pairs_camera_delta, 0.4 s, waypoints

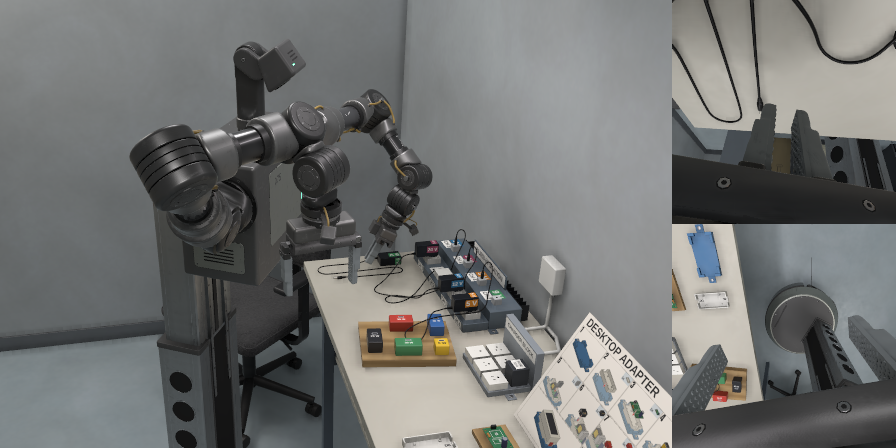R -26 101 1356, -1 90 43, -93 15 -34, 110. L 101 102 2324, -46 83 32, 6 39 -92, 16. Base. Camera 1179, 1 -90 -43

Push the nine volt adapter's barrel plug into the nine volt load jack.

R: position x=+0 y=+0 z=+0 | L: position x=-57 y=+14 z=+33 rotation rx=+0.1 ry=-16.4 rz=+12.2 | base forward=+0 left=+0 turn_left=+0.0
